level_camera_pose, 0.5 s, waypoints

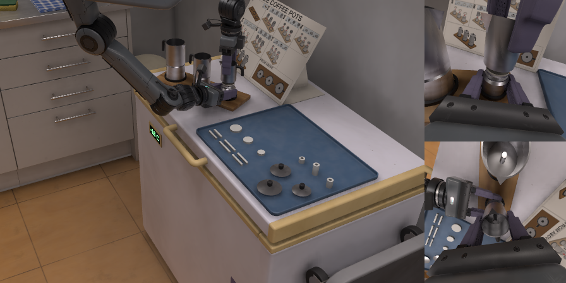R 80 822 1641, 0 100 0, 28 0 96, 52. L 77 908 1637, 70 22 68, 70 0 -71, 51. Base. Camera 951, 2 57 82, 100 -3 0
R520706660500600500528500596052 L519727659570522568570500429051 B500500500

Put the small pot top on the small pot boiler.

R520709660500600500528500596042 L519727659570523568570500428037
